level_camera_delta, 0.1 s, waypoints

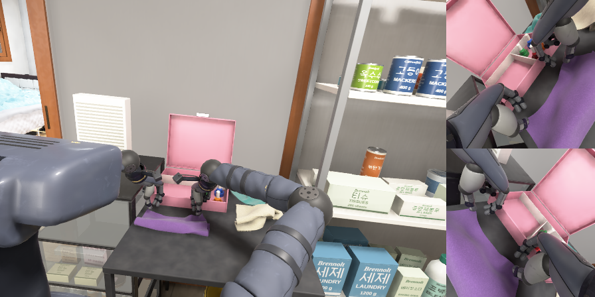R -48 514 773, 1 100 -4, -31 4 95, 17, tips 15 31 124, 24 62 126, 6 64 126, -10 40 66, -21 39 60. L -209 513 783, -2 100 -3, -44 -3 -90, 16, tips 15 -31 124, 24 -62 125, 7 -62 125, -10 -40 66, -21 -39 60. Base. Camera 545, 3 33 94, 100 -9 0

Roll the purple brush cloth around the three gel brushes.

R499483498500500500499t500500500i500500500m500500500r500500500l501500500 L501479499500500500501t500500500i500500500m500499500r500500500l499500499
